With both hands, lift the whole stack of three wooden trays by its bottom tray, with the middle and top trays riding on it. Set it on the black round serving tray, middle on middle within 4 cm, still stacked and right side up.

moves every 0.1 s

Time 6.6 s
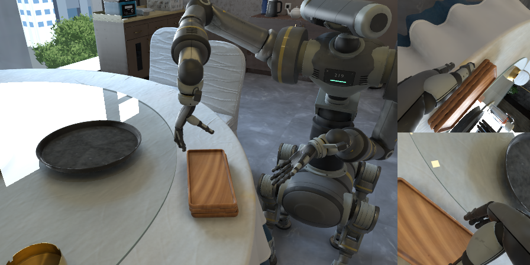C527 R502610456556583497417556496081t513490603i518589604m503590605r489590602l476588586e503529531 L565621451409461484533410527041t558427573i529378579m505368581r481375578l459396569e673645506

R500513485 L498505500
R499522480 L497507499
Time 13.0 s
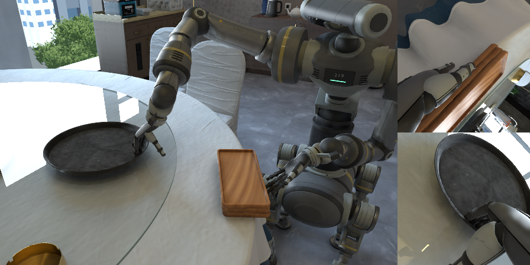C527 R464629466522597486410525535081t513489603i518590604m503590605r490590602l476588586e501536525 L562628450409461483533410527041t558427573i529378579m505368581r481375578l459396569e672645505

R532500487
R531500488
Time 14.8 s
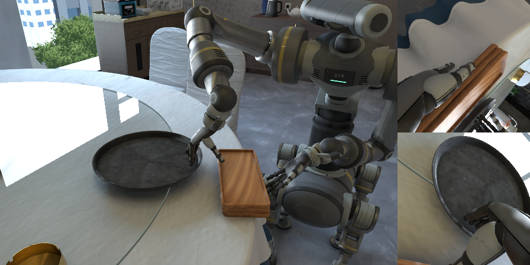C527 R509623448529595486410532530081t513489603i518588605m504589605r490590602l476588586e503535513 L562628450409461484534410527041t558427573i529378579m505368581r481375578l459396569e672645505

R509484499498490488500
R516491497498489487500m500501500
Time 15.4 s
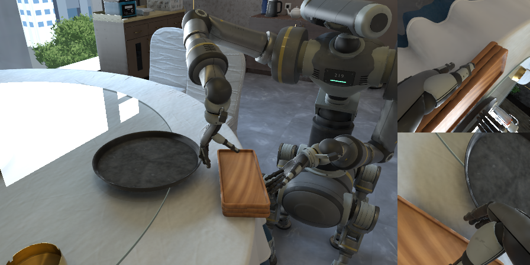C527 R520620447556583492418556509081t513489603i518588605m504590605r490590602l476588586e501538519 L560628449409461485534410526041t558427573i529378579m505368581r481375578l459396569e671646502

R515504497498492491500 L487501495500504500500
R510502498498495494500 L490500496
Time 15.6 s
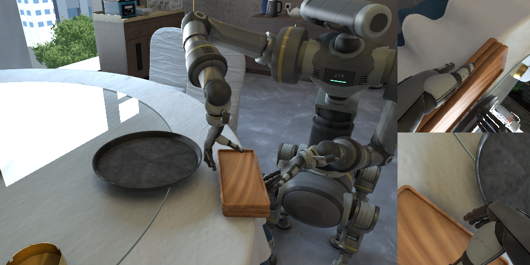C527 R524621446563578495422563502081t513489603i518588605m504590605r490590602l476588586e500539519 L557629448409461488535410525041t558427573i529378579m505368581r481375578l459396569e669647499

Le498502491
L499500500
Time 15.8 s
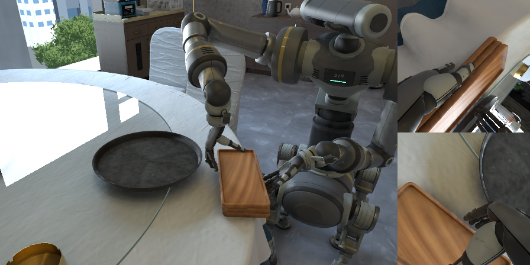C527 R525621446564576495423564501081t513489603i518588605m504590605r490590602l476588586e500540519 L556629448408461489535410525041t558427573i529378579m505368581r481375578l459396569e669647497

R500500500
L500500500
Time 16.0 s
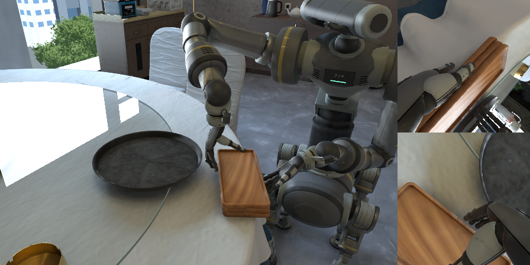C527 R525621446564577495423564501081t513489603i518588605m504590605r490590602l476588586e500540519 L556629448409461489535410525041t558427573i529378579m505368581r481375578l459396569e669647496

R500505501 L499500500
R501513500501500499500 L498501500
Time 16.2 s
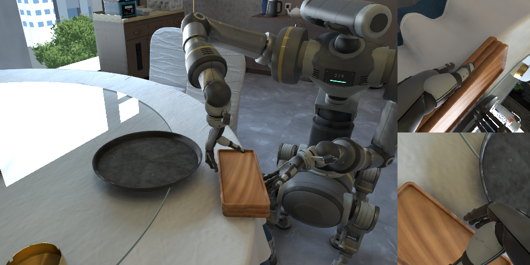C527 R525622446564577495423564501081t513489603i518588605m504590605r490590602l476588586e500540519 L556629448409461489535410525041t558427573i529378579m505368581r481375578l459396569e669647496

R501521500501500498500 L497501500
R501525501500500498500 L496501500500501500500
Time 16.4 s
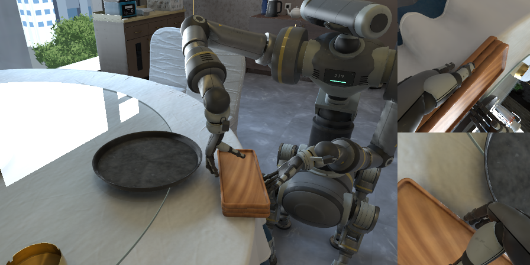C527 R526627446566575495425566502081t513489603i518588605m504590605r490590602l476588586e500542517 L555629448408461489535410525041t558427573i529378579m505368581r481375578l459396569e668647496

R501524501 L495501501
R500520500500500499500 L495501501
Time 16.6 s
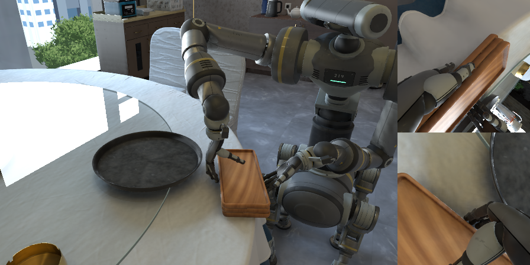C527 R526632446566575495425566502081t513489603i518588605m504590605r490590602l476588586e499544516 L554629448408461489535410524041t558427573i529378579m505368581r481375578l459396569e668647496

R501514500500500497500 L496500500
R504506500500500494500 L497500500
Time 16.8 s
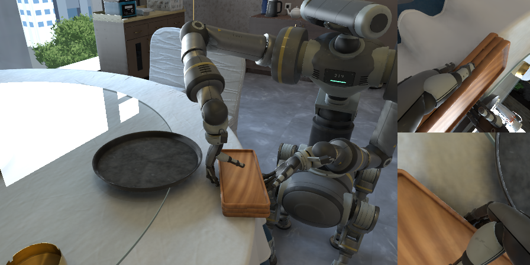C527 R526635446568573495427569502081t513489603i518588605m504590605r490590602l476588586e499546515 L553629448408461489535410525041t558427573i529378579m505367581r481375578l459396569e667647496

R506500500499500491500 L499500500
R506499500499500490500 L503500500m499501501
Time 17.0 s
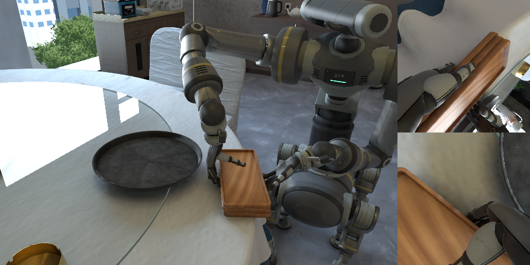C527 R527634446573568495432573501081t513489603i518589604m504591605r490590602l476588586e499547516 L553629448408462489535410525041t558427573i529378579m505367581r481375578l459396569e666647496

R507499500500500489500m500499500 L507500500m499501502
R509499500500500488500 L510500499
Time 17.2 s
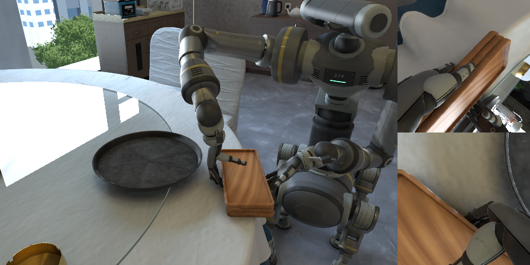C527 R529634446578562495438578501081t513489603i518589604m504591605r490590602l476588586e498549517 L555629448408462489535410524041t558427573i529378579m505368582r481375578l459396569e668647496

R509499500500500488500m499498501 L510500499
R508499500500500488500 L510500500i500499499
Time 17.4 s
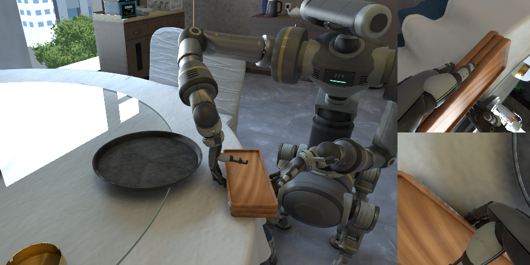C527 R530633446583555495445583501081t513489603i518589604m503591605r490590602l476588586e498551518 L557629448408462489535410525041t558427573i529378579m505368582r481375578l459396569e670647496

R508499500500500488500 L510499500
R508500500499500488500 L510499500
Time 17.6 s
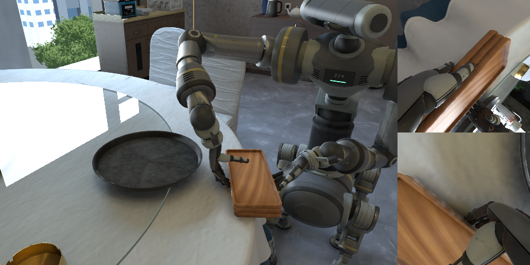C527 R532633446587548495452588501081t513489603i518589604m503590605r490590602l476588586e497553518 L559629448408462489535410524041t558427573i529377578m505368582r481375578l459396569e672647496

R508500500499500488500m500498501 L510500500
R508500500500500488500 L510500500m500500499
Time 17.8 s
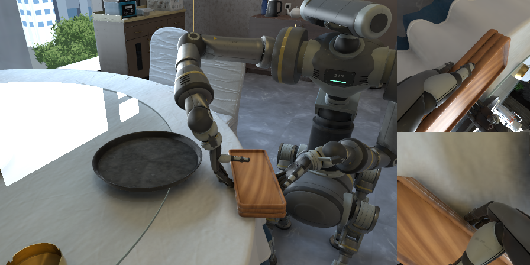C527 R534633446591541494459591500081t513489603i518589604m503590605r490590602l476588586e497555519 L562629448408462489535410525041t558427573i529376577m505368583r481375578l459396569e675647496

R505500501500500488500 L508500499l500500499
R499501503500500489500m500498500 Li500501501
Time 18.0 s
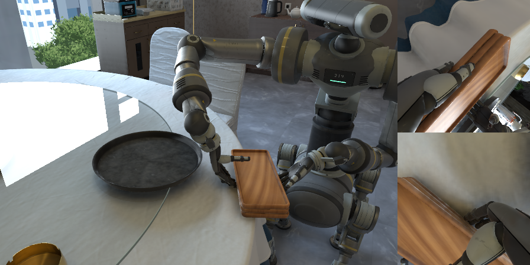C527 R534632446594533494467594500081t513489603i518588604m504590606r490590602l476588586e497557519 L563629448408462489535410524041t558427573i529376577m505369582r481375578l459396569e677646496

R496502503500500492500 L499503500
R498502502500500495500 L498508500l500499498
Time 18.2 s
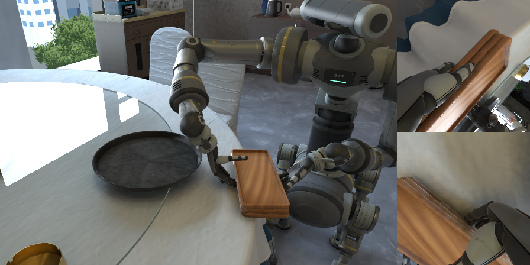C527 R533632446596529494471596500081t513489603i518588605m504587606r490590602l476588586e496559519 L563630448408461489535410525041t558427573i529377578m505368582r481375578l459397570e677646496

Rm499501500 L498510500l499498497
L498509500
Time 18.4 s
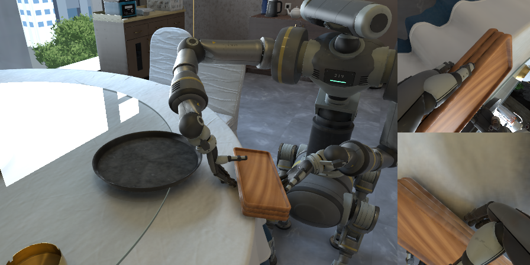C527 R533632447596528494472596500081t513489603i518588605m504586606r490590602l476588586e496560520 L563633448408461489535410525041t558427573i529377578m505368582r481375578l458396568e677646496

Rm499503500 L499506500
Rm499504499 L499503500l500501500
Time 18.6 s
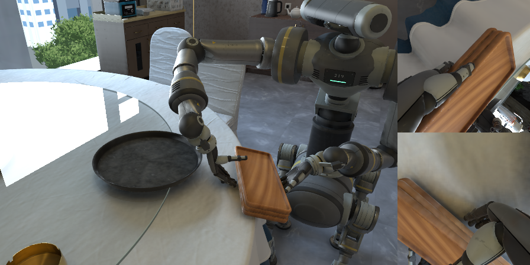C527 R533632447596527494472596500081t513489603i518588605m504587606r490590602l476588586e496560520 L563634448408461489535410525041t558427573i529377577m505368582r481375578l458395567e678646496

Rm499504499 Ll501501502
Rm499505499 Li500501501
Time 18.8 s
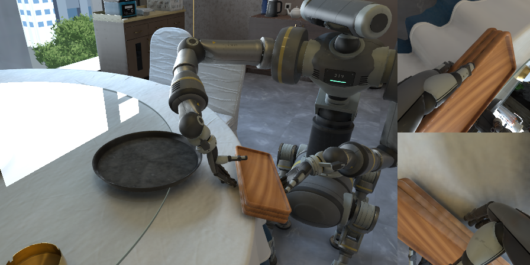C527 R533632447596527494473596500081t513489603i518588605m504587606r490590602l476588586e496560520 L562634448408461489535410525041t558427573i529377577m505368582r481375578l458396568e677646496

Rm499505499
R502501501m499505499
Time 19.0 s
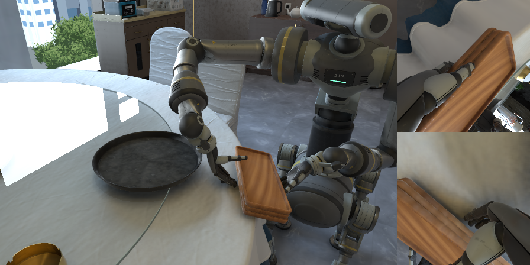C527 R533632447596527494473596500081t513489603i518588605m503588606r490590602l476588586e496560520 L562634448408461489535410525041t558427573i529377578m505368582r481375578l459396568e677646496

R506501501m499506499 Li500501502
R510501500
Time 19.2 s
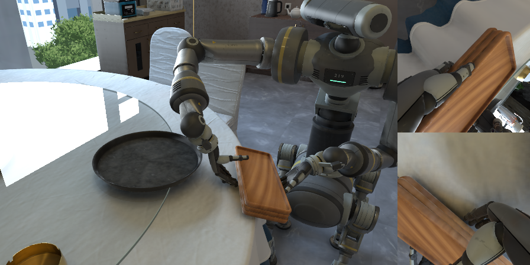C527 R535632447596528494472596500081t513489603i518588605m503588606r490590602l476588586e496560520 L562634448408461489535410525041t558427573i529377578m505368582r481375578l459396568e677646496

R512501500m499506498 L500499500
R513502500 L501496500
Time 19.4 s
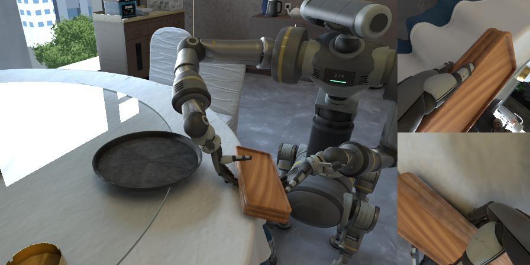C527 R536632447596528494472596500081t513489603i518589604m503589606r490590602l476588586e496559519 L563634448408462489535410524041t558427573i529376577m505368582r481375578l459396569e678646496

R512501500 L501492500
R511501500m500506498 L501491500
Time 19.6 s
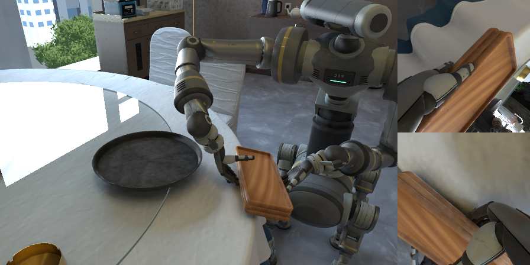C527 R538632446596528494472596500081t513489603i518591604m502589605r490590602l476588586e496559519 L563633448408462489535409525041t558427573i529376577m505368582r481375578l459395568e678646496

hold
R504502501i500498501m501505499 Ll499501501
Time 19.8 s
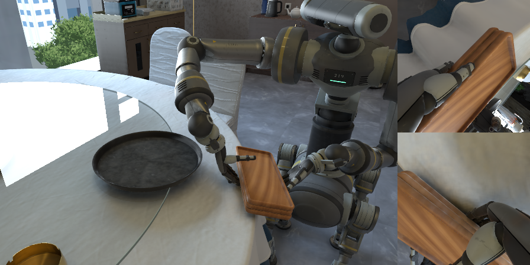C527 R539632446596529494471596500081t513489603i518591603m502589605r490590602l476588586e496559519 L564632448408462489534409525042t558427573i529376577m505368582r481375578l459395568e678646497

Ri500497501 Li500503504
Ll500502502
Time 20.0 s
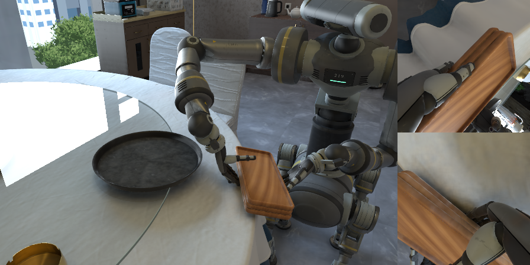C527 R539632446596529494471596500081t513489603i518591603m503590605r490590602l476588586e496559519 L564632448408462489534409525041t558427573i529377577m505368582r481375578l458395568e678646497

R503502501500500496500m501505499 L498494500
R501501501500500492500i499496501 L499486500e496501498
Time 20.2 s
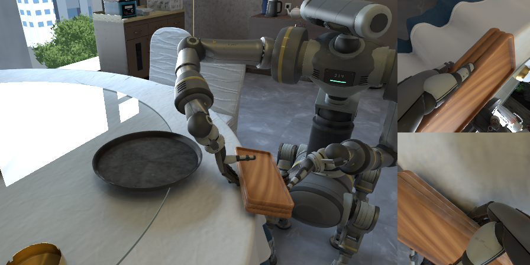C527 R539632446596526494474596500081t513490603i518591603m503589605r490590602l476588586e496559519 L564630448408462489534409524041t558427573i529377578m505368582r481375578l459396569e677646497

R499497501500500491500i499495502m501505499 L498478500i500503504e492501498
R498489501500501494500m501505499 L495472500500501501500l500501502e486502497
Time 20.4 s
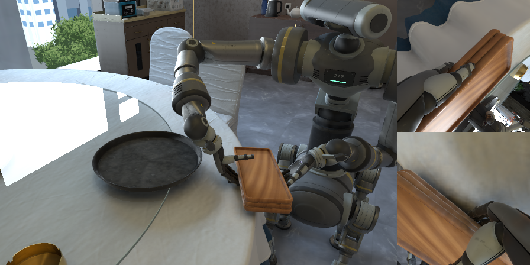C527 R538631447598521494479598501081t513490603i518592603m504592605r490591602l476588586e496560519 L563626448408462489534409524041t558427573i529377578m505368582r481375578l459396568e676647496

R496479503500502497500 L492467500500503501500l500502502
R493468505500504498500i500493503m500498501 L489464500499505501500l500502502
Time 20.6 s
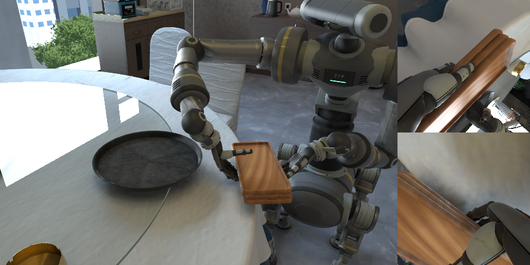C527 R537626447598520492480598501081t513490603i518591603m504594604r490591602l476588586e496559522 L562619448408462492535409524040t558427573i529379580m505368582r481375578l458397570e672647495

R488465506500506499500m499496501e499493526 L484463500500506501500i499501501l500501501
R481467507500506499500i500493502 L478466501500506501500l500501501e466502474
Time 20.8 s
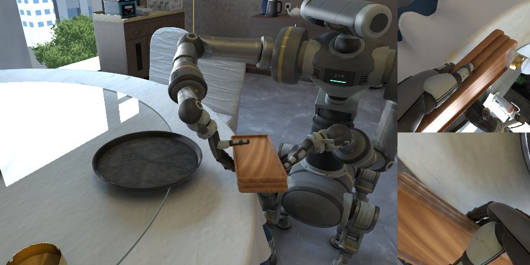C527 R534618449597520487480598502081t513490603i518590604m504591605r490591602l476588586e496558527 L558611448408462496536409522040t558427573i529379581m505368582r481375578l458397569e666648491

R474473509500506499500 L472473502500507501500l501501502e469500464
R469482510500507500500m500499500 L467482503500507501500i500499499l501501502e471497463
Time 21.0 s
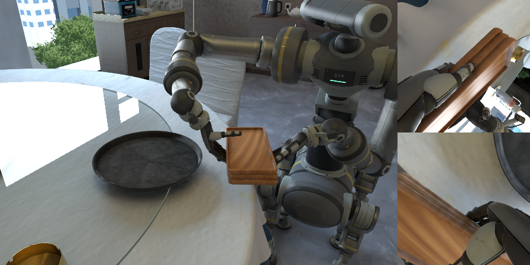C527 R527613450596519482481598503081t513490603i518588604m503590605r490590602l476588586e496557532 L552606448408462501538410520040t558427573i528379580m505368582r481375578l458397569e659648483

R466490511500507500500 L463489504500507501500e474495463
R463496512500506499500 L461495505500507500500l501500501e477492460
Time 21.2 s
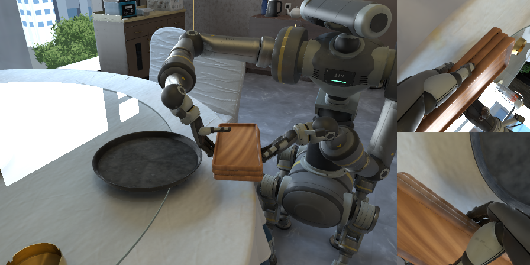C527 R519612453595519477481598504081t513490603i518589604m503590605r490590602l476588586e496557537 L543604450408461506539410518041t558427573i528377579m505368582r481375578l458397569e653647475

R463498512500506500500 L461499505500506500500i501500500e477490463
R464500511500507501500 L461500505500506500500l501500500e477488466
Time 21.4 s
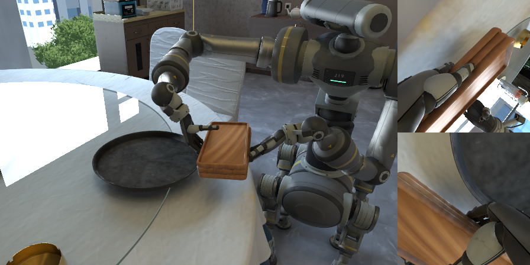C527 R511612455594520472481598505081t513490603i518589604m503590605r490590602l476588586e496558540 L535605451408462510539410516041t558427573i529377578m505368582r481375578l459396569e648645467

R464500511500507501500 L461499505500507501500e477485464
R464500511500506501500i499495501 L461499505500507501500e477481462
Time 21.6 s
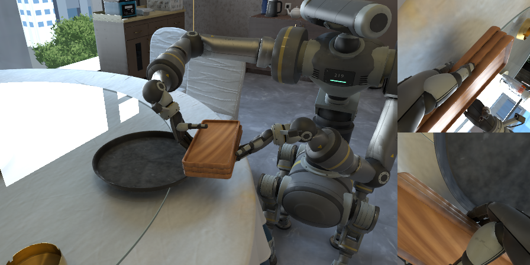C527 R503612457592520467480598506081t513490603i518589604m503590605r490590602l476588586e497559542 L526604452409461515541410514041t558427573i529377578m505368582r481375578l459397570e643642459

R464500512501506501500i499494501 L461500504500506501500l499499498e476478463
R464499511501506502500i499493502 L461499505500506501500e475474465
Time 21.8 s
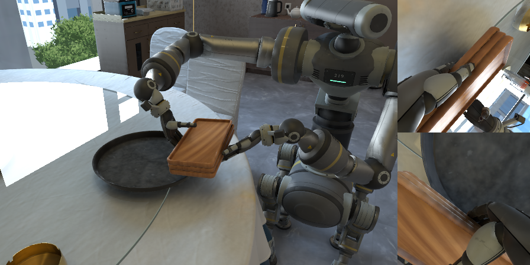C527 R495612460590521463480598508081t513489603i518588604m503590605r490590602l476588586e497559543 L518604453410461519542410512041t558427573i529377578m505368582r481375578l459397570e638637451

R464499511501506502500i499491503 L462499505501507501500i500501501l499498497e474471467
R464500511501507502500i499489503 L462499505501507501500l499498496e472468471
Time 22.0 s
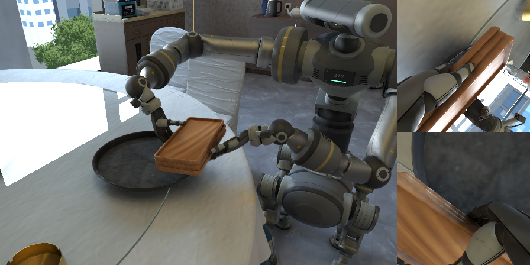C527 R489612462589523460479597509081t513489603i518588604m503590605r490590602l476588586e497559543 L512604454411460523543410510041t558427573i529377578m505368582r481375578l459397570e632631444

R464501511501507502500 L461500505500506500500e470466476
R465500511501506502500i499491502 L460499505500506500500l500499498e468463480
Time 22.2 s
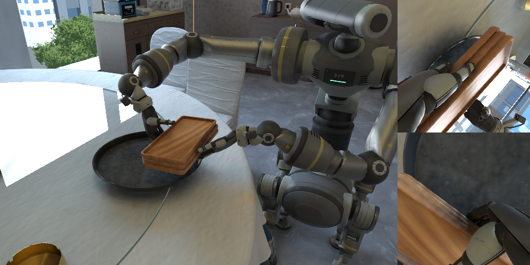C527 R479612465586525455478597511081t513489603i517584605m503590605r490590602l476588586e497559542 L501604456413460528544410507041t558426573i529378579m505368582r481375578l458396568e626623439

R465499510501506502500i499492502 L461499505500507501500l500499498e467458483
R465499510501507502500 L461500505500507501500e465454488
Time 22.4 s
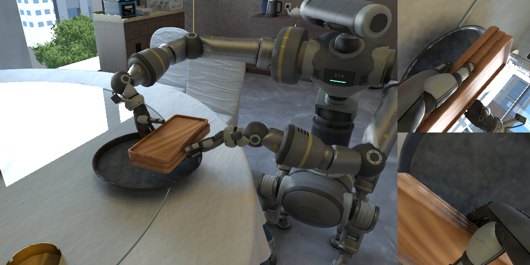C527 R471612467583526451477596513081t513489603i517583606m503590605r490590602l476588586e496559540 L492605457415459532545411505041t558426573i529378579m505368582r481375578l458396568e619614435

R468500508501505502500i500492501 L464500505500505500500e466456496
R473502506500503502500i500492501 L471501505501503500500e471467504
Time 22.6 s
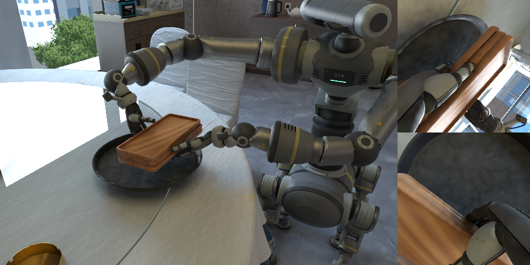C527 R465612469581527448476596514081t513489603i517582606m503590605r490590602l476588586e496560537 L487605458416459535545411504041t558426573i529378579m505368582r481375578l458396568e611604433

R478503504 L476502505l500499497e476474508
R480503504501501501500 L479503505t499500500l500499497e477475510
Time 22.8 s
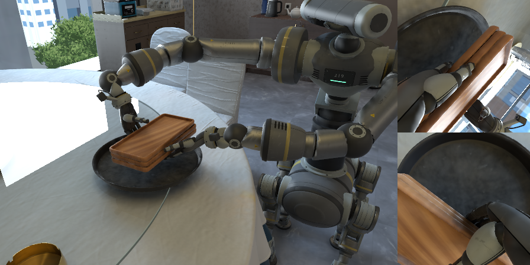C527 R459613470580528447476596515081t513489603i517581606m503590605r490590602l476588586e496561533 L480606459416459536545411502041t558426573i529378578m505368582r481375578l458395568e606599435

R485505503 L483505503500500501500i500499500l500499497e483487513
R491507501i500495501 L489507501l500498496
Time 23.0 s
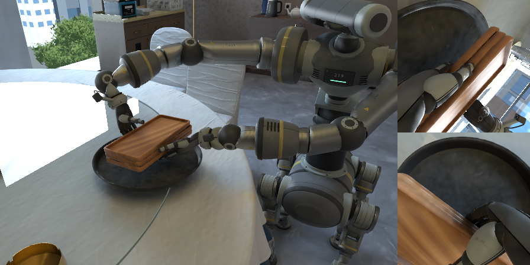C527 R456615471580529447475596515081t513489603i517581606m503590605r490590602l476588586e496562528 L477607460417458536546411503041t558426573i529377577m505368582r481375578l458395568e602595438

R496506500 L494506501l500498496
Ll500498496
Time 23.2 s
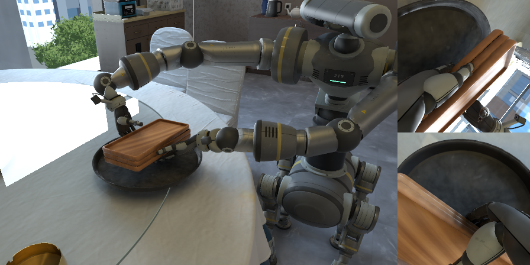C527 R455616471580529447475596515081t513489603i517581606m503590605r490590602l476588586e496564526 L476608459416458536546411503041t557426573i529378579m505368582r481375578l458394566e601598440

R501499499 Li500499499
Li500499498l500499497
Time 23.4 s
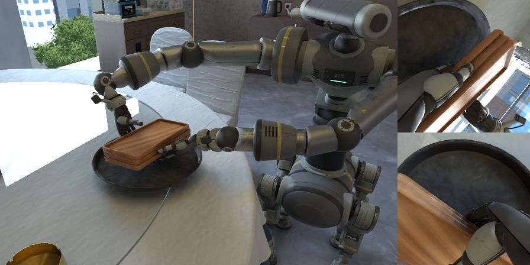C527 R455616471580529447475596515081t513489603i517581606m503590605r490590602l476588586e496564526 L476608460417458536546411503041t557426573i529378579m505368582r481375578l458394566e601597441

Ll500499497
L500500501l500499497
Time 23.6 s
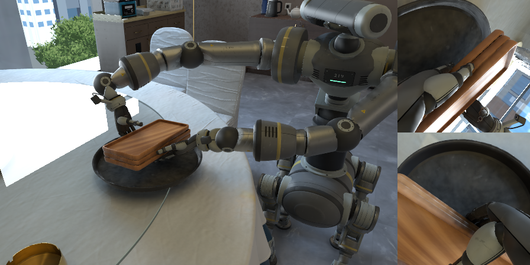C527 R455616471580529447475596515081t513489603i517581606m503590605r490590602l476588586e496564525 L476608459416458536546411503041t557426573i529378579m505368582r481375578l458394565e601597441

Ll500499497
R501499499 Ll500499497
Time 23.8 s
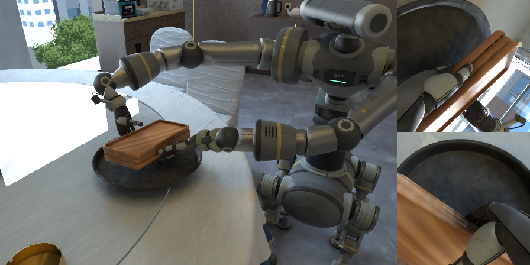C527 R455616471580529447475596515081t513489603i517581606m503590605r490590602l476588586e496564525 L476608460416458536546411503040t557426573i529378579m505368582r481375578l458393565e601597441

R501504499 L500502500l500499498
R500509498 L500506500i500498497
